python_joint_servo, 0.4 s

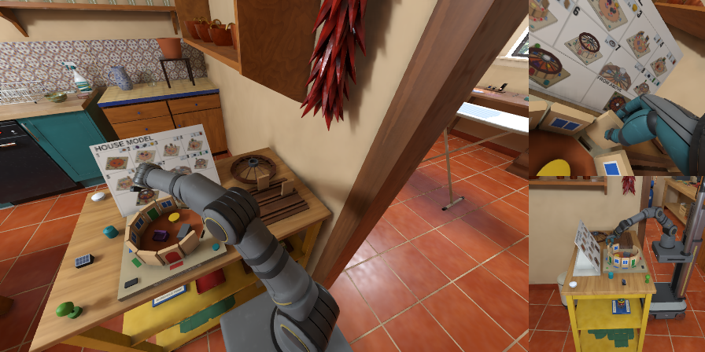R joints -25 40 8 65 -43 60 74, 598 215 103, 2 -1 -100, 89 -45 2, 7, tips 13 31 105, 19 51 106, 3 51 105. Torso joints 472. Base. Camera 16 123 613, 68 -33 -65, -43 -90 0
arm.servo_j([-0.445, 0.695, 0.135, 1.128, -0.747, 1.051, 1.295])
arm.gripper.move(0.007)
arm.move_thumb(0.013, 0.031, 0.105)
arm.move_index(0.019, 0.051, 0.106)
arm.move_middle(0.003, 0.051, 0.105)
torso.move(0.472)
base.move(0.000, 0.000, 0.000)

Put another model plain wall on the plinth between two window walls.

arm.servo_j([-0.447, 0.700, 0.128, 1.154, -0.754, 1.022, 1.315])
arm.gripper.move(0.000)
arm.move_thumb(0.012, 0.045, 0.100)
arm.move_index(0.018, 0.045, 0.104)
arm.move_middle(0.003, 0.044, 0.103)
